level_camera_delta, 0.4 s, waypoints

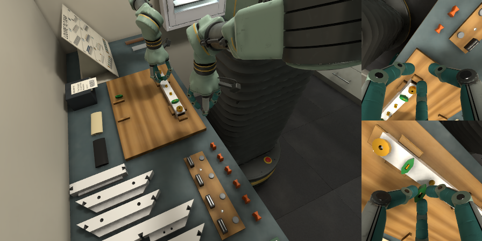R -130 516 678, 0 100 0, 52 0 -86, 15, tips 0 -15 146, 13 8 146, -13 8 146. L 39 463 437, 0 100 0, 1 0 -100, 26, tips 0 21 147, 18 -11 147, -18 -11 146. Base. Camera 1368, -6 77 64, 100 8 0

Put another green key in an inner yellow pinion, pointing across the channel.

R519504489500519500485t500504499i496497498m503497498 L500500500500500500499t500500500i499500500m501500500 B500500500
